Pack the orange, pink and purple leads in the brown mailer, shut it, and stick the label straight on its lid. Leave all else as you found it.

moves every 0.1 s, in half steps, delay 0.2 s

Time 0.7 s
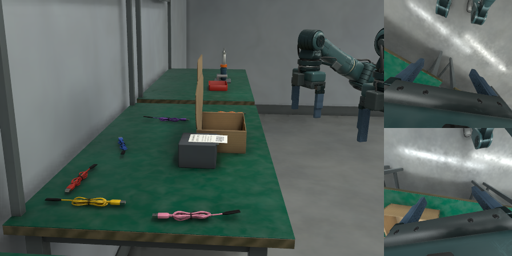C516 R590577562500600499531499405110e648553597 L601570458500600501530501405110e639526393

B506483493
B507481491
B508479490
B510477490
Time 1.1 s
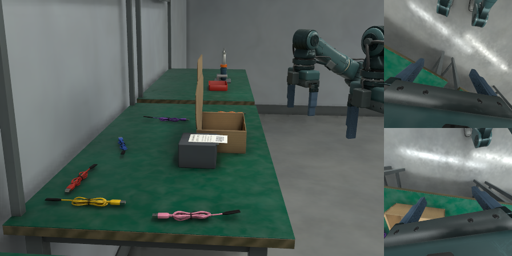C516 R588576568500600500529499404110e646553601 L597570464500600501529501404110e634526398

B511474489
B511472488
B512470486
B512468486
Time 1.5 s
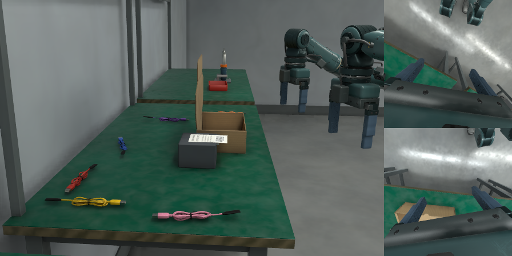C516 R584576580500600499526499404110e644553611 L590570475500600501526501403110e626526408

B513467485
B514465484
B515464484
B515462484
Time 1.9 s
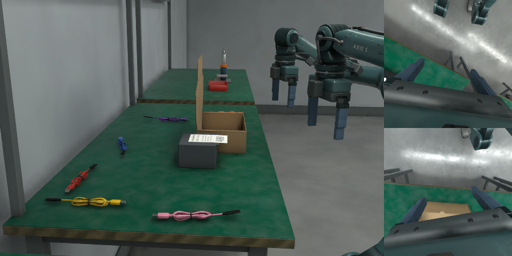C516 R579576598500600499522499402110e640554628 L580570494500600501521501402110e611526426

B515461483
B516460482
B516460482
B516459481
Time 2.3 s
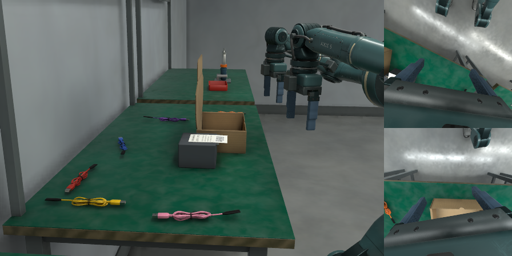C516 R575577616500600499518499402110e637554641 L571570511500600501517501401110e601526440

B516458481
B517458481
B517458482
B516459482
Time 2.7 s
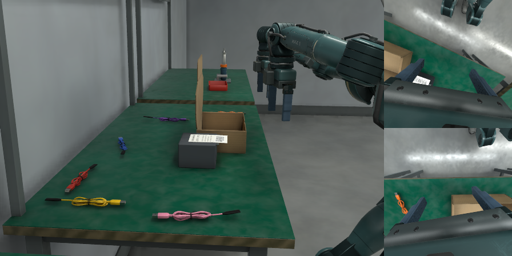C516 R571577640500600499511499401110e634554663 L560570536500600501511501401110e585526465

B516459482
B516459481
B516460482
B515461483
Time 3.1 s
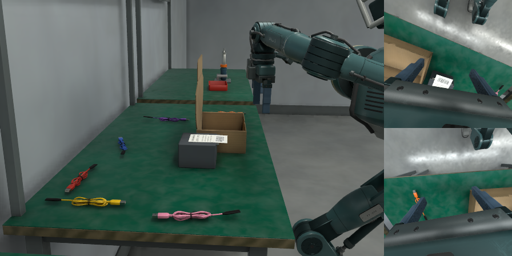C516 R568576658500600499507499400110e633554676 L553570555500600501506501400110e575526481

B515462483
B515463483
B515464484
B514466485
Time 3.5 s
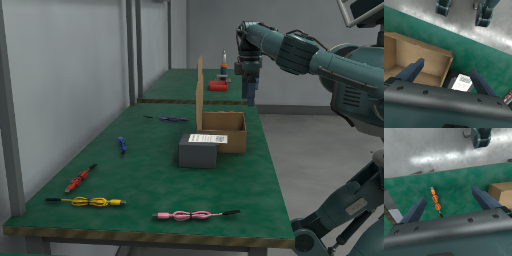C516 R567577679500600499502499400110e633554694 L547570576500600501501501400110e565526501

B513467485
B512469486
B511471487
B510474488
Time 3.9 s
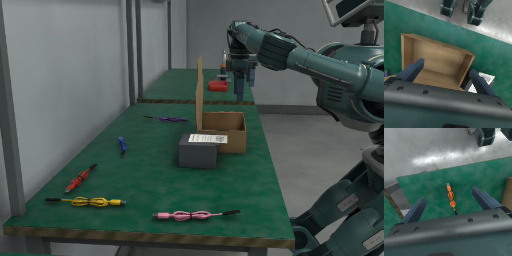C516 R567576699500600499497499400110e633554712 L541570597500600501496501400110e555526524

B510476489
B509478490
B508480492
B507483493
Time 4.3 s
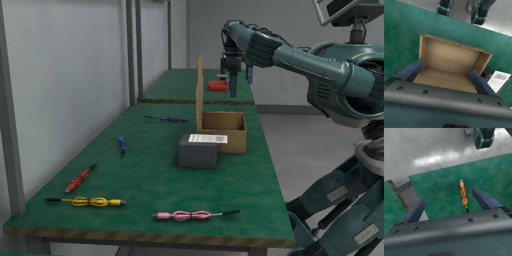C516 R567577710500600499494499400110e634554721 L538570610500600501493501400110e550526534

B506485493
B505488494
B504491496
B503494497
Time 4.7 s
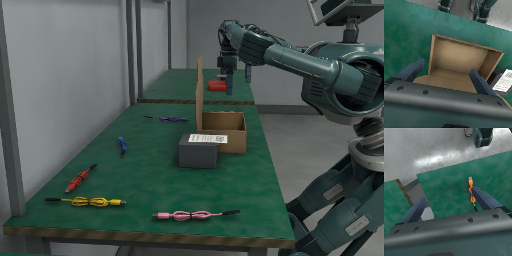C516 R567577719500600499492499400110e634554729 L537570619500600501491501400110e547526544

B502496498
hold
hold
hold
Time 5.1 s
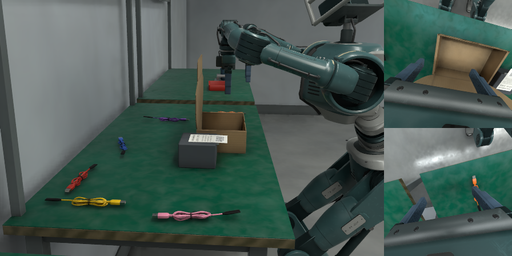C516 R567577722500600499491499400110e634553732 L536570623500600501490501401110e545526548

R493506490500498503460
R481516476501498508460
R466528455501496516460
R457536438502492521460
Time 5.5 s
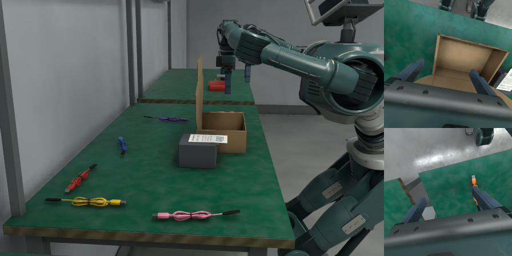C516 R566577721499600500492499400105e634553732 L536570623500600501490501401110e545526548

R446546425501490526463
R442550421501490528500
R444554428501492528500
R448556439500492527500
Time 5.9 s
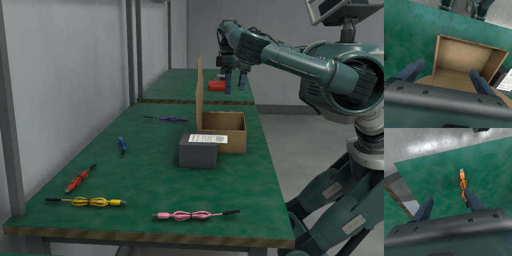C516 R555587705481598501497500400064e633551732 L536570623500600501490501401110e545526548

R461546458500494520500
R475532476499496514500
R487516488
hold
